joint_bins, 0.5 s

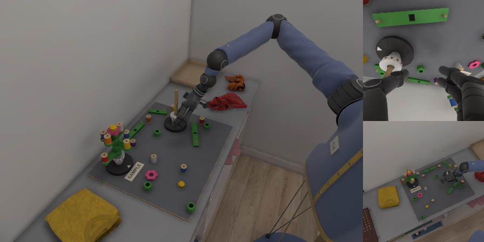R joints 110 66 -115 122 -57 -16 49, 751 -355 137, 48 14 -86, -8 99 11, 70, tips 0 -46 177, 15 46 178, -15 45 178. Torso joints 624. Base. Camera 595 651 987, 10 -75 -65, -98 -17 4

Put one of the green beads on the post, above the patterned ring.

113 103 127 88 149 137 109 117 128 128 128 128 128 128 128 128 128 127 128 128 128
